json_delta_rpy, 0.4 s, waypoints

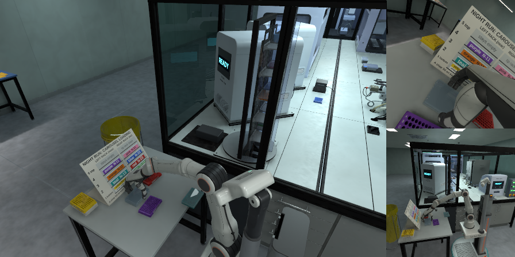R 666 -68 37, 0 0 -100, 100 4 0, 84, tips 22 14 177, 33 119 178, 9 120 178, -14 57 87, -30 57 79. Base. Camera -116 588 1094, 43 -73 -53, -87 -50 -1

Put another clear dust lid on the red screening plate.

{"arm": {"position": {"x": 0.0, "y": 0.0, "z": 16.0}, "rotation": {"roll": -0.4, "pitch": -0.1, "yaw": 0.2}, "grip": 0.51, "thumb": {"thumb_x": 0.1, "thumb_y": 5.4, "thumb_z": 0.0}, "index": {"index_x": -0.3, "index_y": -2.2, "index_z": 0.0}, "middle": {"middle_x": 0.0, "middle_y": -2.2, "middle_z": -0.6}, "ring": {"ring_x": 0.0, "ring_y": 1.0, "ring_z": -3.0}, "little": {"little_x": 0.0, "little_y": 1.0, "little_z": -2.0}}, "base": {"forward": 0.1, "left": 0.2, "turn_left": 0.0}}
